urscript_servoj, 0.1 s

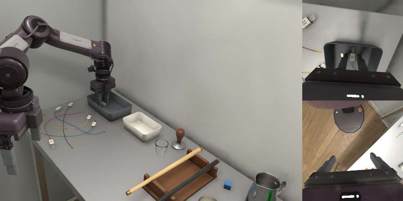R joints 154 11 -103 113 -59 57 -159, 305 37 259, 0 0 -100, 0 100 0, 110. L joints -28 113 -13 63 -58 36 34, 348 706 18, 0 0 -100, 69 72 0, 29. Torso joints 656. Camera 590 -454 694, -1 87 -48, 100 5 7
servoj([2.6909, 0.1977, -1.8058, 1.9752, -1.0254, 0.9947, -2.7771]) # right
rq_move(0) # right
servoj([-0.4846, 1.9721, -0.2312, 1.1079, -1.0175, 0.6309, 0.5862]) # left
rq_move(188) # left
set_torso([0.656])

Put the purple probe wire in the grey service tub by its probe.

servoj([-0.4755, 1.9766, -0.2361, 1.1085, -1.0240, 0.6340, 0.5834]) # left
